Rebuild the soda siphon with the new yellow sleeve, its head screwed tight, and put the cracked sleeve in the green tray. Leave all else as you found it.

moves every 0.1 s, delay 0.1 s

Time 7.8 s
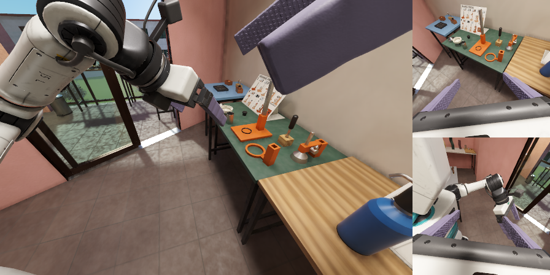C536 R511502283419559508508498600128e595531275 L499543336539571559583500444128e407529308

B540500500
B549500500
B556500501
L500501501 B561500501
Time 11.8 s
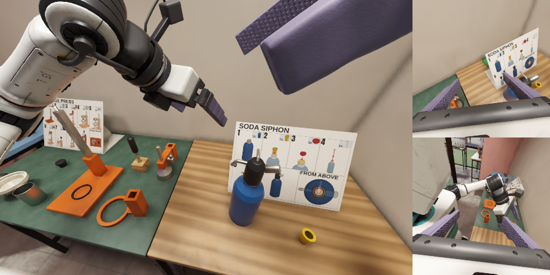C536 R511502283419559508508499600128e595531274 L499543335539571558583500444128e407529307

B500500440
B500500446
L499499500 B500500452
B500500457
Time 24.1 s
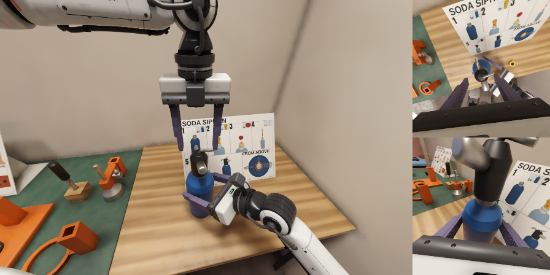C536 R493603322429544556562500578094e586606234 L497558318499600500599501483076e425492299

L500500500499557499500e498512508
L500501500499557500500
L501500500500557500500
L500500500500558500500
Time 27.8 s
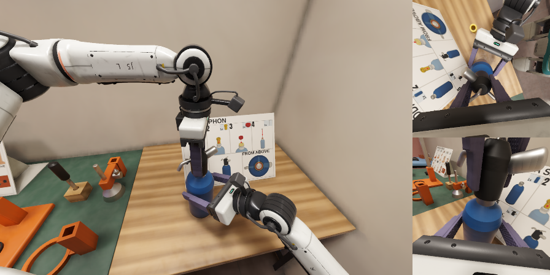C536 R493603322429544556562500578094e586606234 L498577318501600500499500400049e422509308

L498500500499444501500
L499500500499444501500e504488495
L499500499499444501500
L499500499499444501500
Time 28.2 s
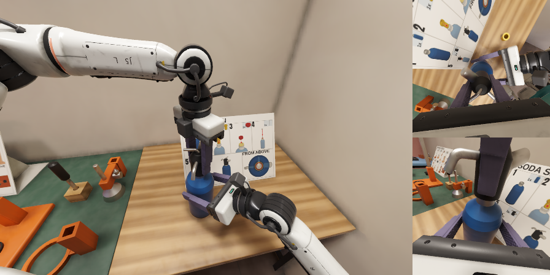C536 R493603322429544556562500578094e586606234 L497577319501600501575500434049e423504306

L499500499499445501500e504487493
L499500499499444501500
L499500499499444501500
L499500499499444500500e505485492
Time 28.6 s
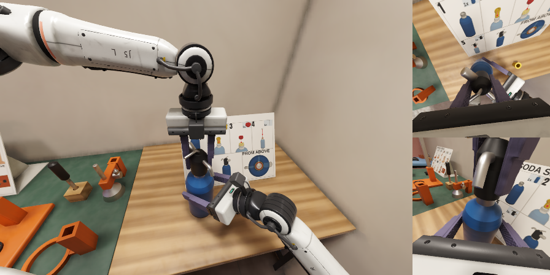C536 R493603322429544556562500578094e586606234 L497576319500600500599500514049e424498303

L499500499499444500500
L500500499499444500500
L500500500499448501500
L500500500499468500500
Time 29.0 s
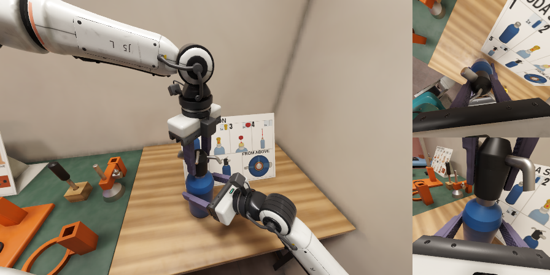C536 R493603322429544556562500578094e586606234 L497577318500600500555500583049e426492299

L500500500500489500500
L500500500
hold
L500500500499500500527
hold
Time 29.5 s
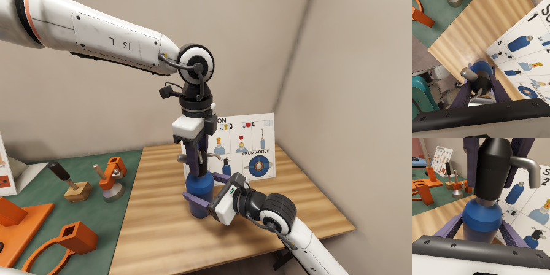C536 R493603322429544556562500578094e586606234 L497577318500600500539500592049e427490298

hold
hold
hold
hold
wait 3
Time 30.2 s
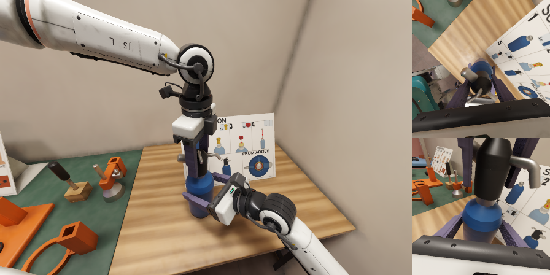C536 R493603322429544556562500578094e586606234 L497577318500600500538500592072e427490298

hold
L500497500
L500481500
L500465500
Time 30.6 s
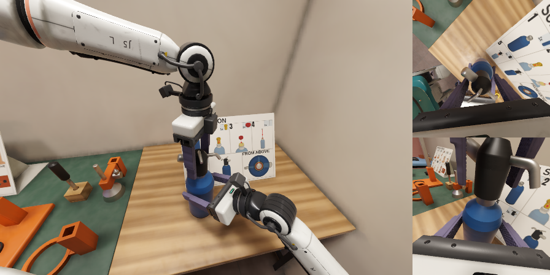C536 R493603322429544556562500578094e586606234 L497575318500600499539501592076e427490298

L500458500
L500461500500504501500
L501476500500524500500
L500492500500544500500e498507506
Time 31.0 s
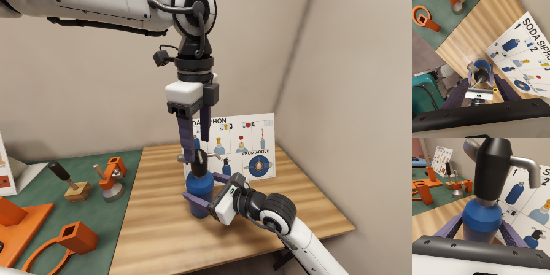C536 R493603322429543556562500578094e586606234 L497558318500600500545500589076e426486294

L499500501500553500500e497511509
L500501501500555500500
L500501501500555500500
L500501500500554500500
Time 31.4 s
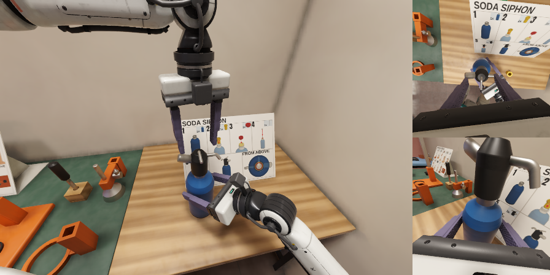C536 R493603322429544556562500578094e586606234 L497557318500600500596501529076e425491298

L500501500500554500500e498512508
L501500500500555499500
L501500500499555500500
L500501501500555500500
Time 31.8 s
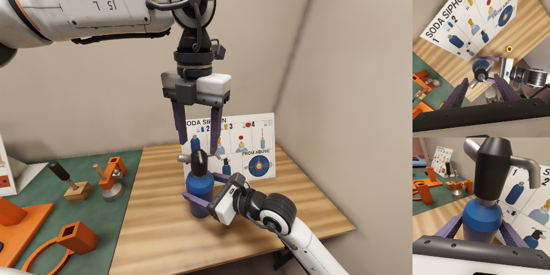C536 R493603322429544556562500578094e586606234 L497557318500600500586500449076e424497302

L500500500500555500500e499510506
L500500500500554500500
L501500500499554500500
L500501501499555500500e500511506
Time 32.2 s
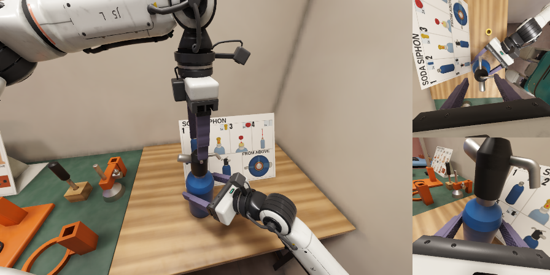C536 R493603322429544556562500578094e586606234 L497557318500600500520500402076e425502305

L500500500500555499500
L500500500500555499500
L500500500500555500500
L500500501500554500500e503508504
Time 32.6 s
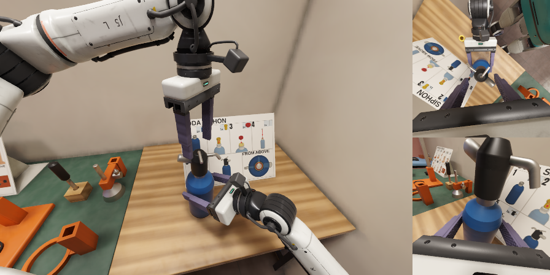C536 R493603322429544556562500578094e586606234 L497558318500600500440500420076e425507308

L500500500500554500500e501500500
L500501500500555500500e502499500
L500501500500555500500e501501501
L500500500500555500500e501497499
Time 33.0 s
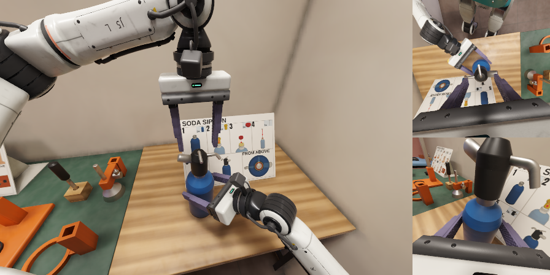C536 R493603322429544556562500578094e586606234 L497557318500600500400500491076e425509309

L500500500500555500500
L500503500500551500500e500498499
L500519501500531500500
L500535500500510500500
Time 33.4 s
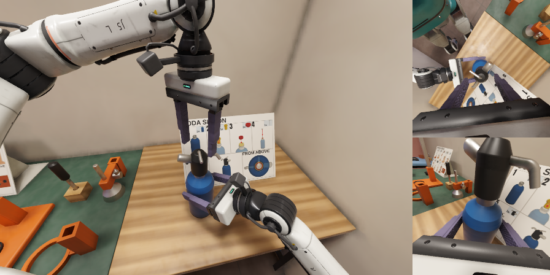C536 R493603322429544556562500578094e586606234 L497559318500600500422500563076e425509309

L500543500e495517505
L500539500500500500460e496514504
L499524500500500500460
L500508500500500500460
